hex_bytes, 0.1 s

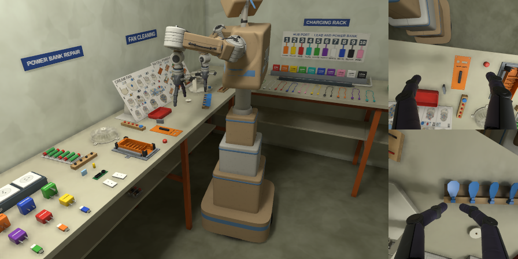R 60 670 1980, 0 100 0, -11 0 -99, 23, tips 0 -20 146, 0 20 146. L -101 538 1436, 0 100 0, -33 0 -94, 126, tips 0 75 146, 0 -74 147. Base. Camera 1587, -2 46 89, 100 4 0

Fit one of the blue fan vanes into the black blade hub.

7F8800833800800800DAE800800800800800800800800800800800800000800800800800800800800800800
